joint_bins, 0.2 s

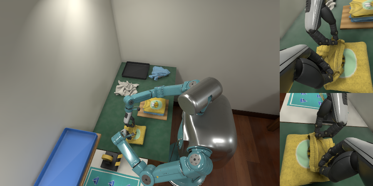R joints 61 18 -48 80 68 -86 -2, 505 -58 64, -42 0 -91, 56 79 -26, 0, tips 15 43 122, 24 54 124, 3 54 123. L joints 60 17 -46 79 66 -88 -2, 505 55 65, -43 0 -90, -56 79 26, 0, tips 13 -42 123, 21 -54 125, 5 -52 124. Torso joints 259. Base. Camera 291 481 1195, 15 -60 -78, -98 -18 -5

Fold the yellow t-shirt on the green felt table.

125 126 136 133 122 121 129 0 128 128 128 128 128 128 128 128 128 126 126 134 133 124 122 130 0 128 128 128 128 128 128 128 128 128 121 128 128 128
